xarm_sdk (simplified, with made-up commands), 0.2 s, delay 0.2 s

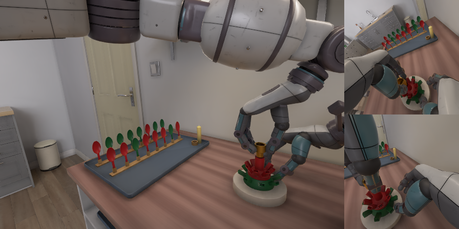R 857 -46 43, -44 38 -82, 66 75 -1, 40, tips 22 28 153, 34 88 154, 9 89 154. L 794 -27 131, 0 0 -100, 30 -95 0, 18, tips 22 -38 153, 34 -76 154, 9 -77 154. Base. Camera 348 -147 323, 70 68 -23, 68 -73 -7
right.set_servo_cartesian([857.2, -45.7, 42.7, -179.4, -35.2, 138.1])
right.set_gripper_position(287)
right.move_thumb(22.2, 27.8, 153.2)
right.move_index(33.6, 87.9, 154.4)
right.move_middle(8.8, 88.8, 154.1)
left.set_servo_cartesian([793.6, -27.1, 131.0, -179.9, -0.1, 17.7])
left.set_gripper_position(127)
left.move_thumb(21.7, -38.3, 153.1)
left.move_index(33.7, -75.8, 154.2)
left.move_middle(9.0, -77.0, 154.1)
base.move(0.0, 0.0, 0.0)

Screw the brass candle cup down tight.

right.set_servo_cartesian([856.0, -45.0, 32.3, -180.2, -35.2, 138.5])
right.set_gripper_position(313)
right.move_thumb(14.7, 24.8, 153.3)
right.move_index(33.6, 88.1, 154.4)
right.move_middle(8.8, 88.9, 154.0)
left.set_servo_cartesian([795.4, -25.1, 129.9, -179.9, -0.2, -4.0])
left.set_gripper_position(26)
left.move_thumb(21.7, -47.2, 151.1)
left.move_index(32.7, -72.7, 153.2)
left.move_middle(9.0, -73.5, 152.6)
